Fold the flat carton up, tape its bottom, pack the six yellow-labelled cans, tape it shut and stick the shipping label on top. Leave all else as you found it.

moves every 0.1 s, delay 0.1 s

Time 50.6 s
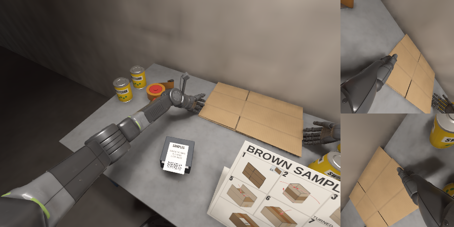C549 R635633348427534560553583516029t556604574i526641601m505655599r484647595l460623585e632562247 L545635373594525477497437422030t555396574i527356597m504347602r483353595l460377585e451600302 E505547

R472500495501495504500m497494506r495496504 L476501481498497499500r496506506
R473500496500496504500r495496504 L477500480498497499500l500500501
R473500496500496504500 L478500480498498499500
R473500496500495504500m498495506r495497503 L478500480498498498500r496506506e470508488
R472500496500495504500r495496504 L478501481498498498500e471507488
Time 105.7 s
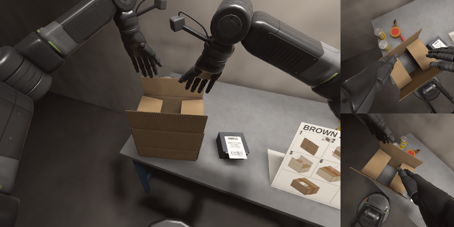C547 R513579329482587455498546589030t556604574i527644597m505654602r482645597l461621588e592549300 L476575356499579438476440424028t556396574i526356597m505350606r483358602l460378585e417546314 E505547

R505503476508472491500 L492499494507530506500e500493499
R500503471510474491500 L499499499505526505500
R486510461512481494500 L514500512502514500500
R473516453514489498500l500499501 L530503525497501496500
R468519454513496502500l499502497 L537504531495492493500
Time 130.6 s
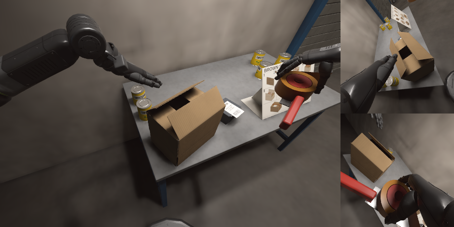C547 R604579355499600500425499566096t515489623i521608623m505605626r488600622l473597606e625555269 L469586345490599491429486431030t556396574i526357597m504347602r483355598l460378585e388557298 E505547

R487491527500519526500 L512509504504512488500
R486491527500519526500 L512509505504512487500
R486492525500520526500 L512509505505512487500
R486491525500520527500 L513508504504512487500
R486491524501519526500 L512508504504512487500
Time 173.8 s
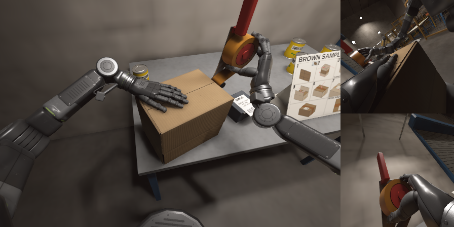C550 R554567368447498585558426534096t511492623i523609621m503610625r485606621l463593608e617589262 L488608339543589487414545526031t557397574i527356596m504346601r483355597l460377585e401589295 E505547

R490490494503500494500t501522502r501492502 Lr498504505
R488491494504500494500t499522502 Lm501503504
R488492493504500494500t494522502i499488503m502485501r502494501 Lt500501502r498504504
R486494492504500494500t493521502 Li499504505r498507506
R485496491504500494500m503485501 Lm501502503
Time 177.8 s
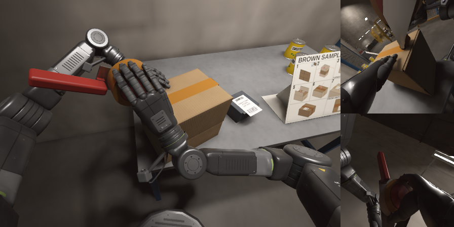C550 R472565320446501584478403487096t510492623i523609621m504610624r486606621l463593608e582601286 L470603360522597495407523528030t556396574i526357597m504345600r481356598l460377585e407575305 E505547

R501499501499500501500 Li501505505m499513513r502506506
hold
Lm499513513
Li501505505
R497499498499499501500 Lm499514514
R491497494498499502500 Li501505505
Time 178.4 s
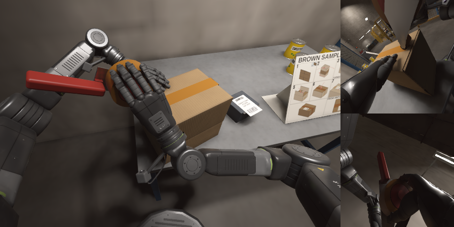C550 R472565320446501584477404487096t510492623i523609621m504609624r486606621l463593608e582601286 L470603360523597495407523528030t556396574i526357597m504346601r482356598l460377585e407575305 E505547

R486496491498498502500
R484496490498498502500
R485497491498498501500
R487500491 Li501504504m498515514r502505506
R490504493
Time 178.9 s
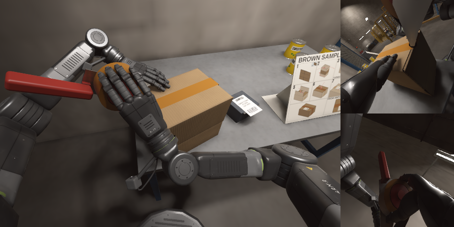C550 R466565316444503583479403489096t513492623i523609621m504609624r486605621l463593608e576603287 L470603360523597495407523528030t556396574i527357597m505346601r482356598l460377585e407575305 E505547

R494510496500500501500 Lr502504505
R500511500
R507509503 Lm498515514r501504504
R512505506e513496500 Li501504505r501504504
R514504507 Lm498516515r501503504
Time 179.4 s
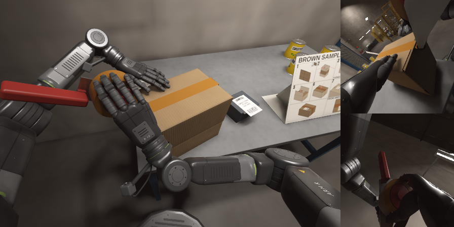C550 R464569315444503583479403490096t514492623i523609621m504609624r486605621l463593608e576605285 L470603360523597495407523528030t556396574i527357597m504346601r482356598l460377585e407575305 E505547

R511502506 Li501504504
Li501504504r501503503
Lr502507507
Lr502503503
Lm498517515
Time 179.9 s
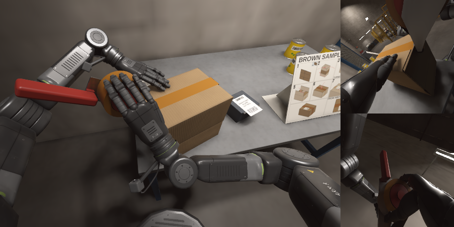C550 R467570316444503582480403490096t518491623i522609621m504608625r486604621l463593608e578604285 L471603360523597495407523528029t556396574i527358598m504346602r482357600l460377585e406575305 E505547

R502499502501500499500 Li501503503r501502501
R503501503503502497500 Lr501502501
R504502504505504495500 Li501502503r501502500
R504502504505503496500 Lm499516514
Li502502502m499516515r502502500
Li502504504r502503501
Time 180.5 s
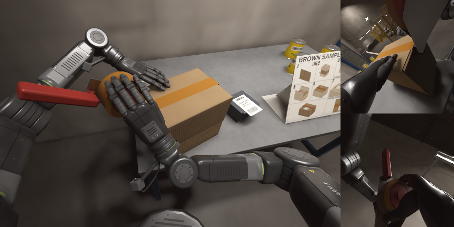C550 R468571317446502584477404487096t521491624i521608621m504607625r485602622l463593608e579604285 L470603360523597495407523528030t556396574i526356597m504346601r482356598l460377585e407575305 E505547

Li502504504r501500499
Li502503503r501499499
R501502501502501497500 Lm500518517r501501502
R500507500504501494500 Lr500498499
R499512499505500492500 Lm500519518r500499500
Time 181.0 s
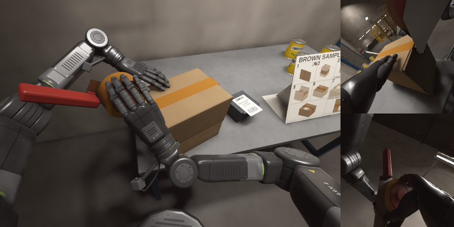C550 R468572317446502584474404485096t521491624i521608621m504607625r485602622l463593608e579604285 L470603360522597495407523528031t556396574i527356596m504345600r484355596l460377585e407575305 E505547

R500515500504500493500 Lm500520518r499501501
R501516501503501495500 Li501504504r499502503
R502518501 Lm500521519r499501502
R502518502 Li501504504r499501502
R502519502501500499500 Li501504505
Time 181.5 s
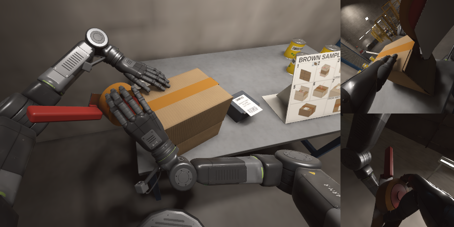C550 R467580316446502584469407482096t521492624i521608621m504607625r485602622l463593608e580605283 L470603360523597495407523528030t556396574i527357596m504346601r483355597l460377585e407575305 E505547

R502515502 Lm500521519
hold
R503501502
Lm500522519
hold
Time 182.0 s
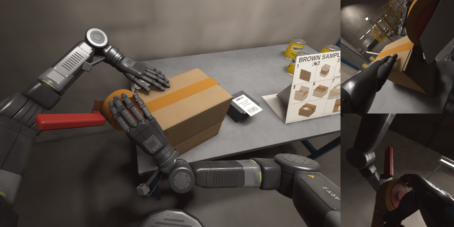C550 R467584316446502584469407482096t521492624i521608621m504607625r485602622l463593608e580607282 L470603360523597495407523528030t556396574i527357597m504346601r483355597l460377585e407575305 E505547

R503499502500501500500
R507498504498501504500
R511496507495500509500e502501497 Li501503503
R513495508493500513500e502503496
R512495507493501513500e499504496 Lm500522519
R502496501 L499511499
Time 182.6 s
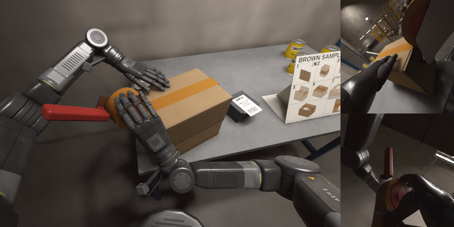C550 R470583318446501584482402490096t521492624i521608621m504607625r486602622l463593608e580609280 L470603360523597495407523528030t556396574i527357597m504346601r482355597l460377585e407575305 E505547

R491497496 Lm501523519r499501501
R484497491500500499500
R481497488501500498500
R481497488
R482497489501500499500
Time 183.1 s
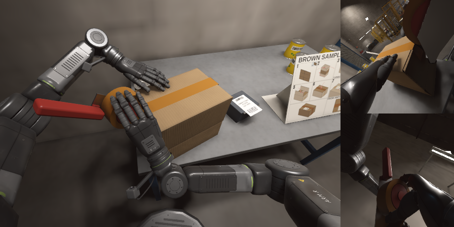C550 R464582315447501585484402491096t515491623i522608621m505607625r486603621l463593608e572612280 L470603360523597495407523528029t556396574i527357597m504346602r482356598l460377585e406575305 E505547

R488497493
Li500502502r500500501
hold
hold
Lr501503503
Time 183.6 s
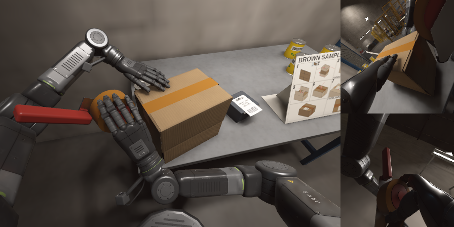C550 R460582313447501584484402491096t515491623i522608621m505607625r486603621l463593608e569613280 L470603360523597495407523528030t556396574i527357597m504346601r482355598l460377585e407575305 E505547

Lr501504504
R502499500 Lr501503503
R503499500 Lr501499499
R503499501
Lr500499499
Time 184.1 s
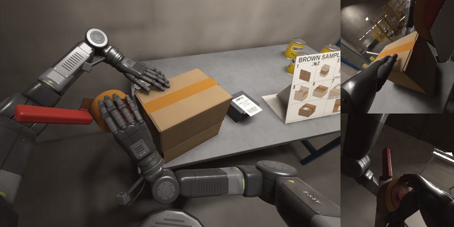C550 R461582313446501584484402491096t515491623i522608621m505607625r486603621l463593608e570613280 L470603360523597495407523528029t556396574i527357597m504347602r482355598l460377585e406575305 E505547

Lm500523519
R501499500 Li500501502
hold
R501486500 L499504499
R501465500e497490511 L499493499i501501501
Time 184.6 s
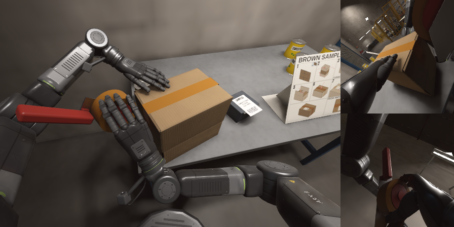C550 R461582313446501584484402491096t515491623i522608621m505607625r486603621l463593608e570613280 L470603360523597495407523528030t556396574i527356597m504346601r482354597l460377585e406575305 E505547

R501447499e493485518 L499482499m501523519
R500442499e490482520 L499476498i500500499m502521516
R500442498e488481520 L500473498i499499499m502519513
R501441498e487477521 L501470498i499499499m501509506
R502456497 L502475498i500499499m500490494
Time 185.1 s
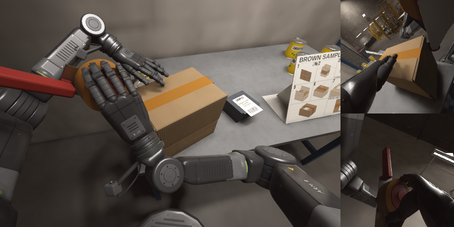C550 R461555312446502584484402491096t515491623i522608621m505607625r486603621l463593608e565603289 L470592359517598495406518528017t556396574i527357597m505373623r482354597l460377585e407568306 E505547

R502476498 L502486498m499482487
Lm499482486
Lm499488490
Lm500491491
hold
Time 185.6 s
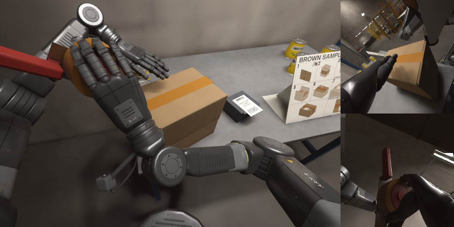C550 R461549312446501584484402491096t515491623i522608621m505608625r486603621l463593608e563601291 L470588359517598495406517528028t556396574i527356597m504350607r482354597l460377585e407567306 E505547

hold
R501499498 L502498498
R501499497 L503498498
hold
hold
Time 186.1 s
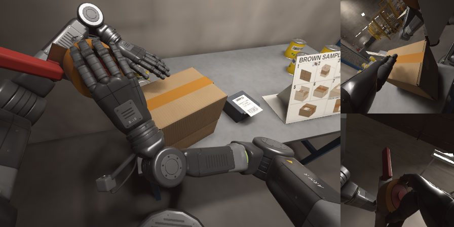C550 R461549312446501584484402491096t515491623i522608621m505608625r486603621l463593608e563601291 L470588359517598495406517528029t556396574i527356597m504347602r482354597l460377585e407567306 E505547

hold
B501498502
B503490511
R502498499 B507477524
B512463539
B516452550
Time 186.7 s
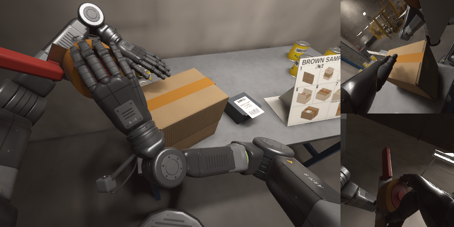C550 R462549312446501584483402491096t515491623i522608621m505608625r486603621l463593608e567601292 L471588359517598495406518528029t556396574i527356597m504347602r482354597l460377585e411566306 E505547

R506498500 B519444559
B521439565
B522439567
B521441565
B518447557
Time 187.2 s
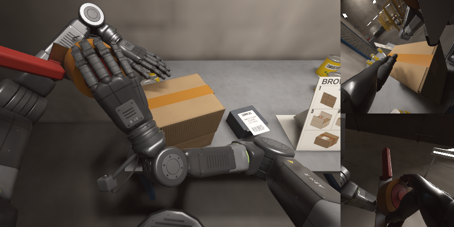C550 R461549312446501584484402491096t515491623i522608621m505608625r486603621l463593608e564601293 L470588359517599495405517528029t556396574i527356597m504347602r482354597l460377585e408567305 E505547

B515454548
B511466536
B507480522
hold
hold
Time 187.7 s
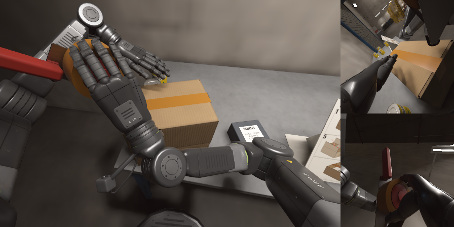C550 R460549312446501584484402491096t515491623i522608621m505608625r486603621l463593608e561601291 L470588359516599495405517528029t556396574i527356597m504347602r482354597l460377585e405567306 E505547

hold
hold
hold
hold
hold
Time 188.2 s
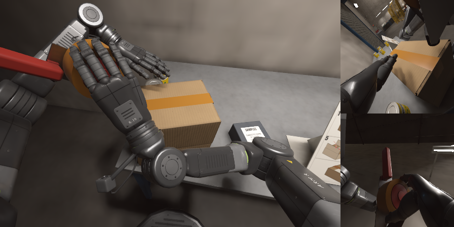C550 R461549312446501584484402491096t515491623i522608621m505608625r486603621l463593608e564601291 L471588359517598495406518528029t556396574i527356597m504347602r482354597l460377585e408567306 E505547

hold
hold
hold
hold
R520484511505497497500
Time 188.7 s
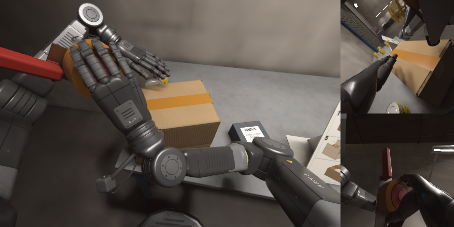C550 R461549312446501584484402491096t515491623i522608621m505608625r486603621l463593608e563601291 L470588359517598495406518528029t556396574i527356597m504347602r482354597l460377585e407567306 E505547

R539472524510495492500
R556469535513494488500
R558479536511493486500
R559488537509493483500
R558494537506494480500
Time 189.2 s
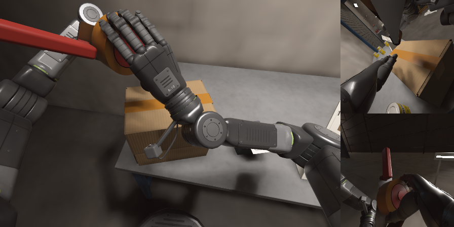C550 R480540325439498579469408474096t515491623i522608621m505608625r486603621l463593608e597582288 L470588359517598495406517528029t556396574i527356597m504347602r482354597l460377585e407567306 E505547

R558501538502496478500
R558505538499498477500
R556511537495500477500
R555513537492502476500
R553516535488504477500e521464486
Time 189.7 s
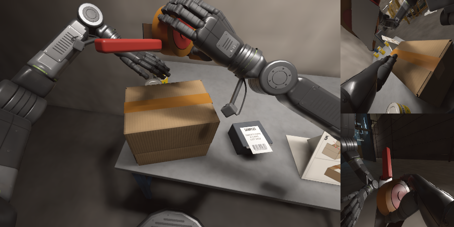C550 R508543344438522576439426472096t515491623i522608621m505608625r486603621l463593608e615573275 L470588359517598495406517528029t556396574i527356597m504347602r482354597l460377585e407567306 E505547

R552518534486506478500e517458490
R550522533484509479500
R549524534482511480500
R547527534480513482500
R546530533479515484500
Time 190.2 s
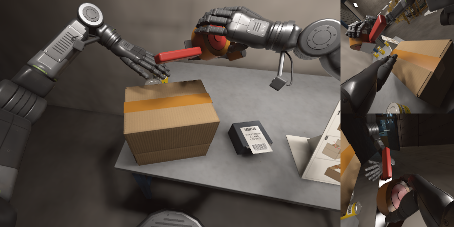C550 R534556362463560571414450498096t515491623i522608621m505608625r486603621l463593608e620555273 L470588359517598495406517528029t556396574i527356597m504347602r482354597l460377585e407566306 E505547

R543534531479517486500
R542536531479518488500e488482515
R538540529479518490500e484487519
R536544529479518492500e481492521
R532548526481518494500
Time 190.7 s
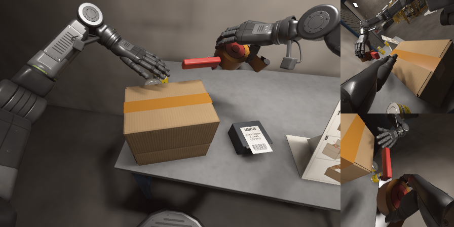C550 R554574376494585552410473534096t515491623i522608621m505608625r486603621l463593608e616548277 L470588359517598495406517528029t556396574i527356597m504347602r482354597l460377585e407567306 E505547

R530551524482517495500
R525553519485514495500
R518554514489510497500
R510556508494506498500e485522513
R504557504497503499500e488524509
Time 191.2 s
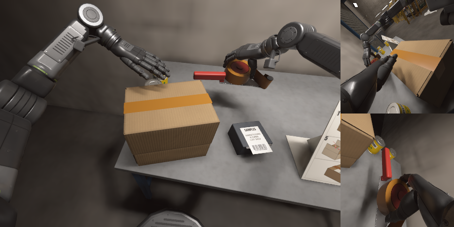C550 R570603387512597523422495562096t515491623i522608621m505608625r486604621l463593608e605555288 L470588358517598495406517528029t556396574i527356597m504347602r482354597l460377585e406567306 E505547

R500556501e490526506
R499552499
R498533498
R499512498
hold
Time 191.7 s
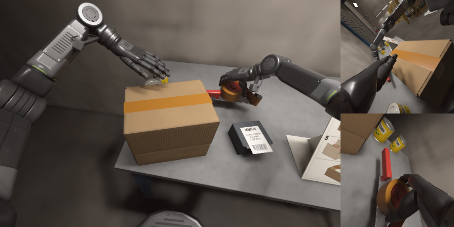C550 R570626387513597521422497563096t515491623i522608621m505608625r486604621l463593608e602564290 L470588358517598495406517528029t556396574i527356597m504347602r482354597l460377585e406566305 E505547

hold
hold
hold
R499497499
R498497499
R498496499
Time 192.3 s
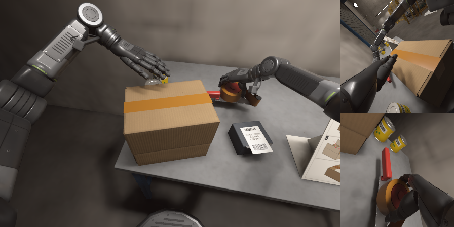C550 R571626387513597521422497563096t515491623i522608621m505608625r486604621l463593608e602564290 L470588358517598495406517528029t556396574i527356597m504347602r482354597l460377585e406566306 E505547

hold
hold
hold
R500511499498501501500
R500523500495502502500
R500531499494502502500
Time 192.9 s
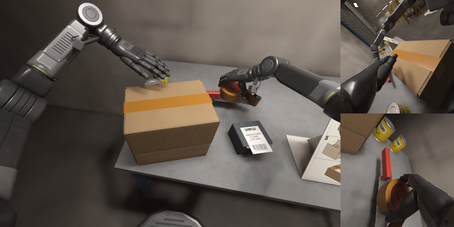C550 R570629387513597519423497564096t515491623i522608621m505608625r486604621l463593608e600567291 L470588358517598495406517528029t556396574i527356597m504347602r482354597l460377585e406567306 E505547

R500526500496502501500
R500519499498501501500
R500512499
R500505499500500500500
hold
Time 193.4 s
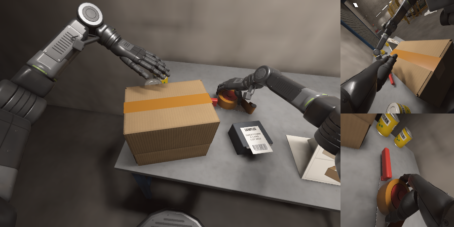C550 R571640387511598514424500565096t515491623i522608621m505608625r486604621l463593608e594572293 L470588358517598495406517528029t556396574i527356597m504347602r482354597l460377585e406566306 E505547

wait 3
R500500498t499510502i499495502m500493501r501497501
Rt501500500i500500501m500499500r500499500
Rt500499500i500501499m500501499r500501500l500501500
Rt500499500i500501499m500501499r500502500l500502499
Rt500499500i500502498m500502499r500502500l500503499
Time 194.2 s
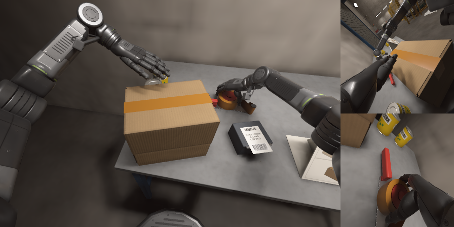C550 R571640388512598513424500565096t514489623i522609621m504609624r485605621l463593608e594573293 L470588358517598495406517528029t556396574i527356597m504347602r482354597l460377585e407567306 E505547

Rt500499500i500503498m500503498r500503500l499504498
Rt501491497i500511493m500507495r501510495l503508496
Rt501483491i499515490m500510493r502514492l503514493
Rt504483489i499515490l502520488
Rt501492494i499508495m500504497l502518488
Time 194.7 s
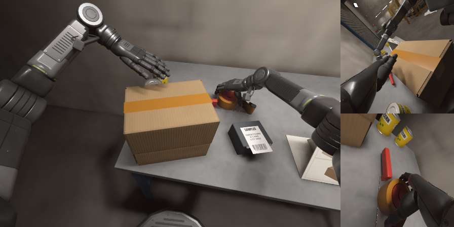C550 R571641388511598513424500565096t514476618i522622612m504618618r486617615l467601604e594573293 L470588358517598495406517528029t556396574i527356597m504347602r482354597l460377585e407566306 E505547

Rt501500499i500502500l503511491
Rt498502501i500498502l505505495
Rt499502500i500496503l503503497
Rt499501500i500496503
Ri500496504
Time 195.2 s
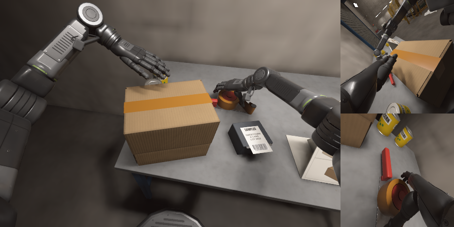C550 R571641388511598514424500565096t515474615i521625611m504620616r487621613l472615595e594573293 L470588358517598495406517528029t556396574i527356597m504347602r482354597l460377585e407566306 E505547

Ri500496503
hold
Ri500498501
R499494499
R499488499
